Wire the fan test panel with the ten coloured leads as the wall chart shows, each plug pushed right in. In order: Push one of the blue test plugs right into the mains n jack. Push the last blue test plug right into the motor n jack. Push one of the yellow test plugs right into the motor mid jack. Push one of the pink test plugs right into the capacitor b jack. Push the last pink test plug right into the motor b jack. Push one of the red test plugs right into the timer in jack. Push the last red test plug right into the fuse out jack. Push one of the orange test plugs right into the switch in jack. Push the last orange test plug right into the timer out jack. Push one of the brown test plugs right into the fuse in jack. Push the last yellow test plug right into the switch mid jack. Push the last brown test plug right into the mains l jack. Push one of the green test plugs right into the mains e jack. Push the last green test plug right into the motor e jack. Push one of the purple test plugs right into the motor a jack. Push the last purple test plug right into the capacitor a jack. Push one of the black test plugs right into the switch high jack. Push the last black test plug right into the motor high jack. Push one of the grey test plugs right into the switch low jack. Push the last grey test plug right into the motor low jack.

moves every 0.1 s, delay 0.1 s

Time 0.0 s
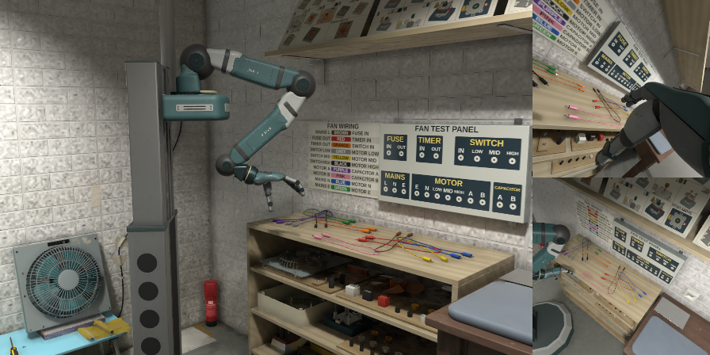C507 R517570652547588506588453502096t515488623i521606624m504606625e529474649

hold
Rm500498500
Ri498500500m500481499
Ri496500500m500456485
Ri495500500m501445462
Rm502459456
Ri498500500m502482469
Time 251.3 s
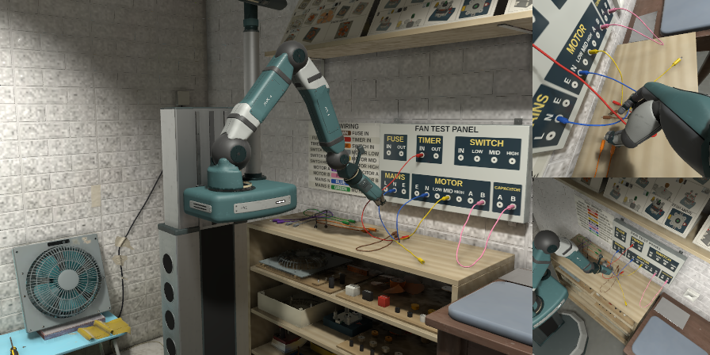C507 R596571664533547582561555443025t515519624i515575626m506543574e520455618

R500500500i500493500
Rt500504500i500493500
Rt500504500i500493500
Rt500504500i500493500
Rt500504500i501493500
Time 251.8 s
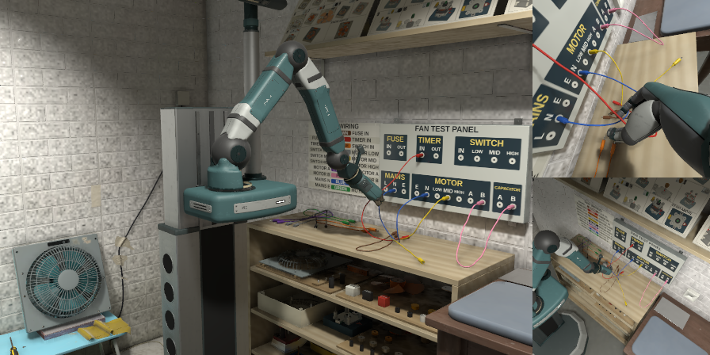C507 R596571664533547582561555443012t515526624i515564626m507543574e520455618

Rt500504500i501493500
Rt500505500i501493500
Rt500505500i501493499
Rt499505500i500494499
Rt499505500
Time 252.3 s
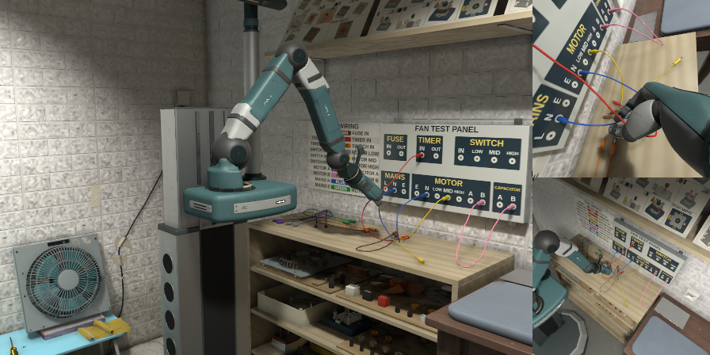C507 R596571664533547582561555443001t516532624i517553626m507543574e520455618

Rt500505500i500498500
Rt500505500
Rt500505500
Rt500506500i501496499
Rt500507500
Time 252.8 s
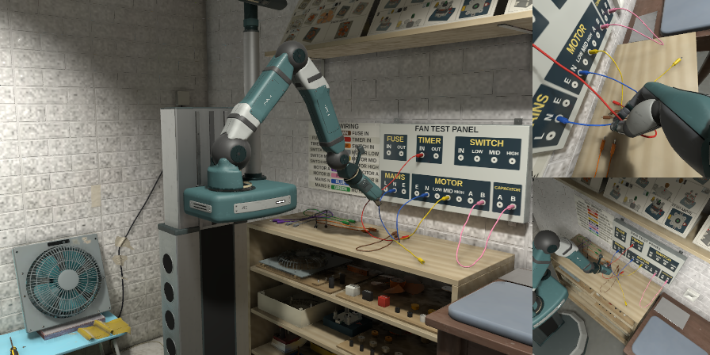C507 R596571664533547582561555443000t515538625i517551625m507543574e520455618

Rt500508499
Ri500499500
Rt501512495i501490496m500500499
Rt503521491i504479491m500500497
Rt504530485i506470484
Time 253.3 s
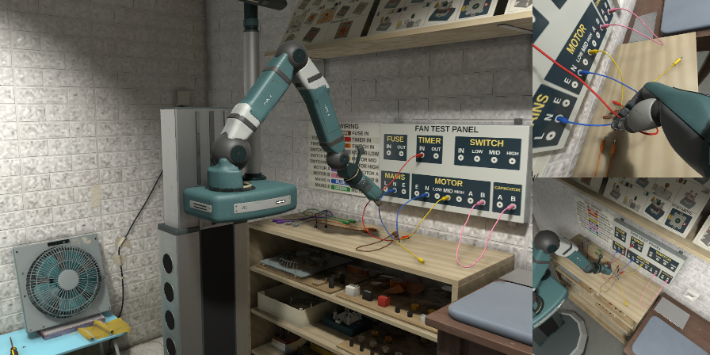C507 R596571664533547582561555443000t514542625i517551626m507543574e520455618

Rm500500497
Rm500500497
Rm500500497
R499500500m500500497
R498501498499500501500m500500497
R496502497m500500497
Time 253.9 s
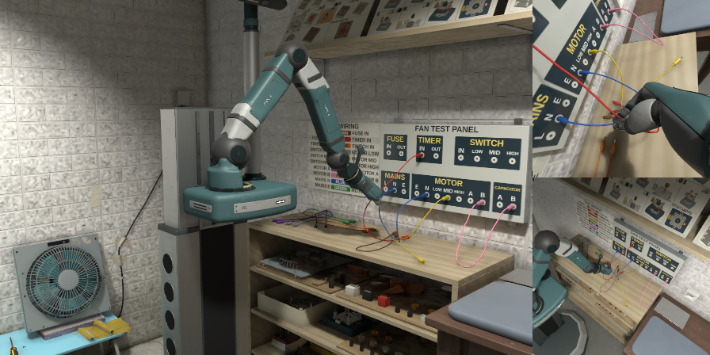C507 R596571664533547582561555443000t512543624i517550625m507543568e520455618

R496503497499499501500m500500497
R496503497498499501500m500500497
R496502497m500501498
R496502496499500501500m500501498
R496502497499500502500m500501499
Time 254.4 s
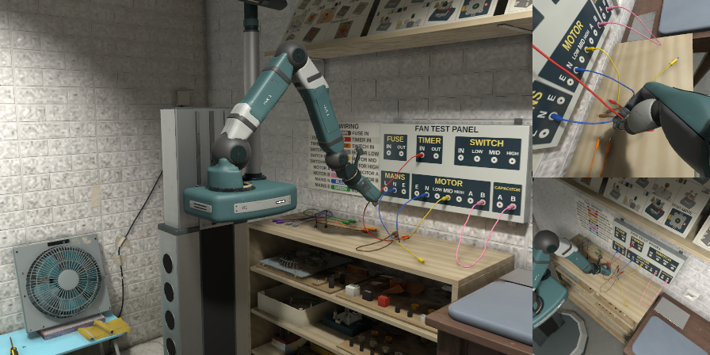C507 R594572662532550581561555442000t512543624i517550625m507544564e520455618

R496502497498499502500
R496502497
R496502497499500501500
R496502497499500501500
R496502496498499501500
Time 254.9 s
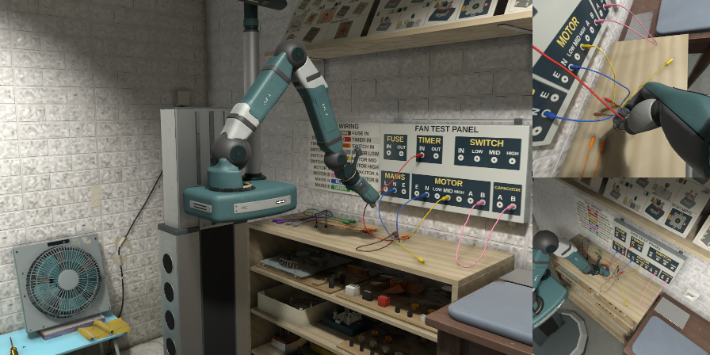C507 R591574660530552580560555442000t511543624i517550625m507545563e519454617

R496502496498499502500
R496502497
R496503497499500501500
R496503497499499501500
R496502497498499501500
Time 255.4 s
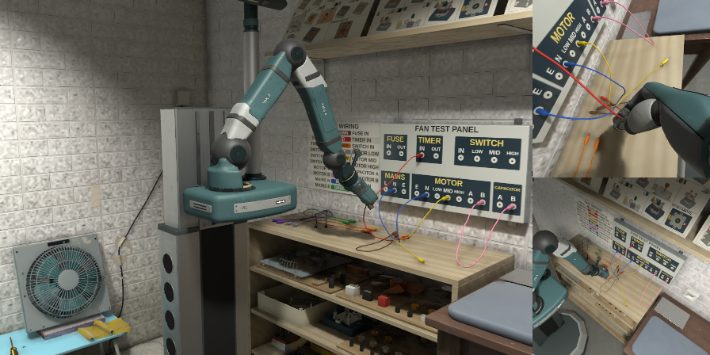C507 R589575659528555579559555441000t511543624i517550625m507545563e519454617

R496502497498499502500
R496502497
R497503497499500501500
R496503497499500501500
R496503497498499502500
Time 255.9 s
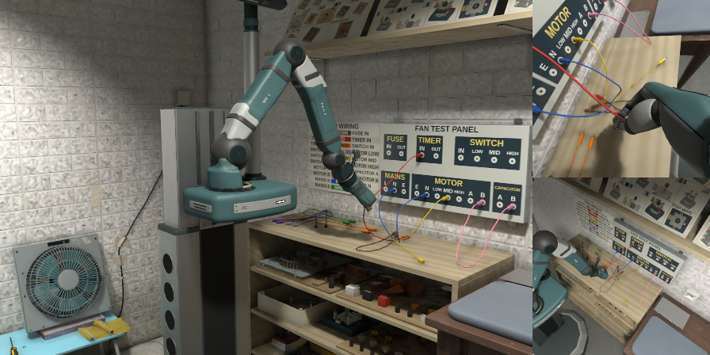C507 R587577657525558577558555440000t511543624i517550625m507545563e518454616

R496502497
R496502497499500501500
R496502497499500502500
R496502497498499502500
R496503497
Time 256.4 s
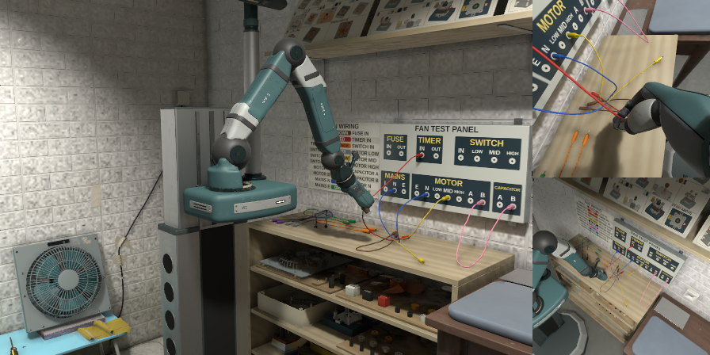C507 R585578655523561576557555439000t511543624i517550625m507545563e518453616

R496503497499499501500
R497503497498499502500
R497503497
R496503497499500502500
R496503496499500502500
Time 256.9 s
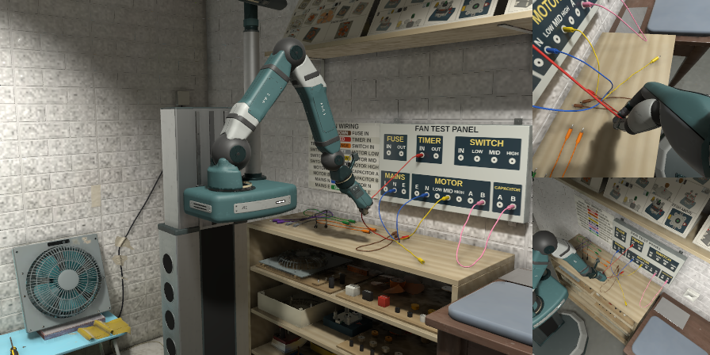C507 R583580654520563575557555438000t511543624i517550625m507545563e518453616

R496502496498499502500
R496503497
R496503497499499501500
R496503497499499502500
R496503497499500502500
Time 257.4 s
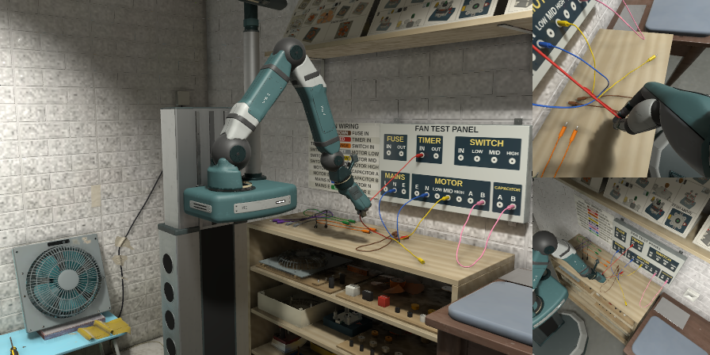C507 R581582652517566573556555438000t511543624i517550625m507545563e518453615

R496503496499500502500
R496504496498499502500
R496504497498499502500
R496503497499499502500
R496503497499499502500
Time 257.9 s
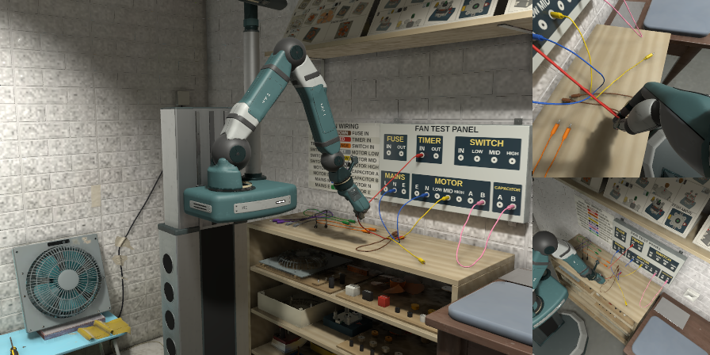C507 R579583650514568572554555437000t511543624i517550625m507545563e518453615

R496503497499499502500
R496504497499499502500
R496504497499499502500
R496504497499499502500
R496504496499499502500
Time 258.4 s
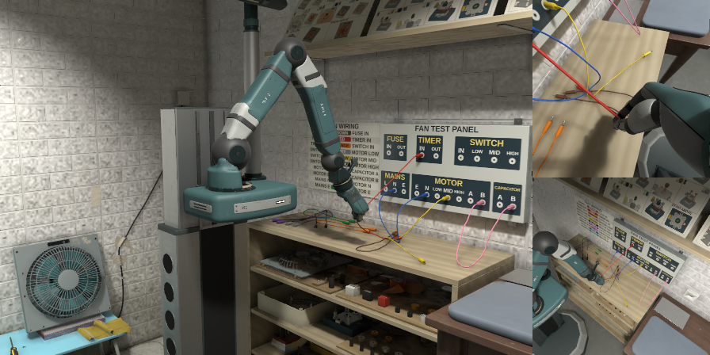C507 R577585649511571570553555436000t511543624i517550625m507545563e519454615

R496504496499499502500
R495504497499499502500
R495504497499499502500
R495504497498499503500
R501499501500500500500
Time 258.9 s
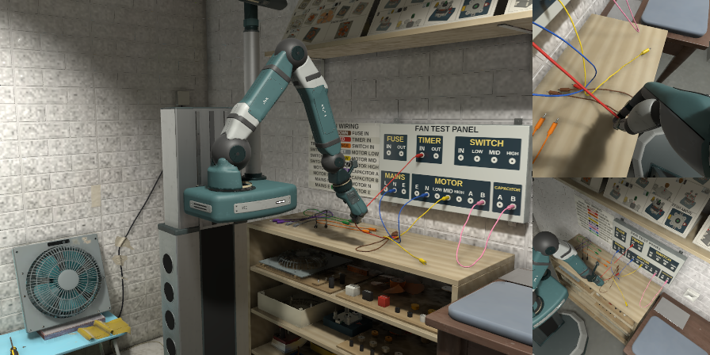C507 R575587647507573568552555435000t511543624i517549625m507545563e519454615

hold
hold
R500499500500500500500
hold
hold
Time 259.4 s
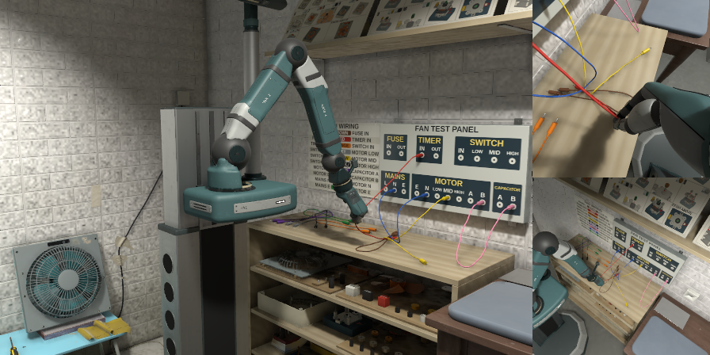C507 R576587648507573568552556435000t511543624i517550625m507545563e519454615

R499498500500500501500
R496492498
R492484496500499499500
R490479495
R490477496501500498500
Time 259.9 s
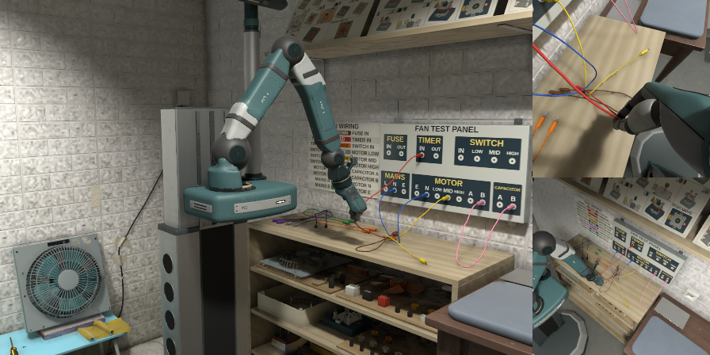C507 R574583647507573568553555435000t511543624i517550625m507545563e516451613

R490478497
R490478497500499499500
R491479497500499499500
R492482497
R496489499
